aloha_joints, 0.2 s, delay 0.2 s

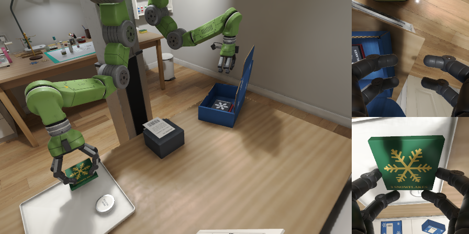R joints 82 -8 31 87 155 121 -2, 209 -607 70, 30 -16 -94, 46 89 0, 76, tips 18 -49 147, 18 43 143, -18 25 140, -18 -25 140. L joints -3 -21 56 83 109 160 20, 435 180 123, 1 0 -100, 3 100 0, 33, tips 19 24 130, 18 -24 130, -18 -24 130, -18 24 130. Torso joints 755. Base. Camera 666 -798 554, -40 70 -59, 89 46 -6
[-0.050, -0.365, 0.969, 1.446, 1.906, 2.793, 0.355, 0.26, 0.019, 0.024, 0.130, 0.018, -0.024, 0.130, -0.018, -0.024, 0.130, -0.018, 0.024, 0.130, 1.430, -0.146, 0.549, 1.523, 2.699, 2.117, -0.034, 0.60, 0.018, -0.049, 0.147, 0.018, 0.043, 0.143, -0.018, 0.025, 0.140, -0.018, -0.025, 0.140, 0.755, 0.000, 0.000, 0.000]

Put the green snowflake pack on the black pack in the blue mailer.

[-0.049, -0.364, 0.967, 1.446, 1.909, 2.792, 0.354, 0.26, 0.019, 0.025, 0.131, 0.018, -0.024, 0.131, -0.018, -0.024, 0.131, -0.018, 0.024, 0.131, 1.377, -0.184, 0.611, 1.576, 2.633, 2.215, -0.025, 0.48, 0.018, -0.036, 0.146, 0.019, 0.025, 0.141, -0.018, 0.024, 0.140, -0.018, -0.024, 0.140, 0.755, 0.000, 0.000, 0.000]
